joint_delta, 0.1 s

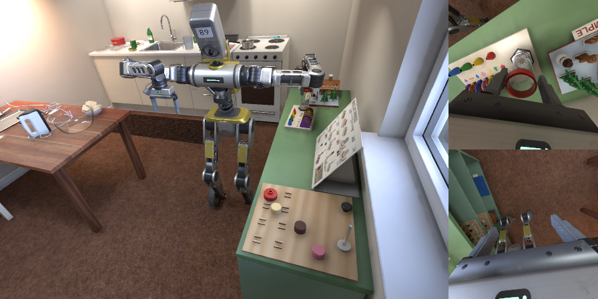R joints 116 44 -91 112 -66 98 -111, 373 -155 306, 0 0 -100, 0 -100 0, 110. L joints -55 82 -127 96 -86 -93 38, -290 470 143, 0 0 -100, -77 64 0, 64. Torso joints 430. Base. Camera 1291 518 831, -74 -32 -59, -32 94 -10

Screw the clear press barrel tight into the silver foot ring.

L494503508505502504767500
